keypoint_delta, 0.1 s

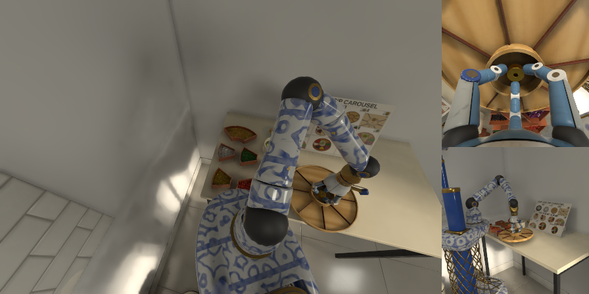R 453 712 246, -1 100 0, -80 -1 -60, 32, tips 0 -24 145, 20 11 146, -21 12 146. Base. Camera 775, 0 82 57, 100 0 0

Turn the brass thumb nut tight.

R500492499495500512505500488t500501500i500500500m500501500 B500500500
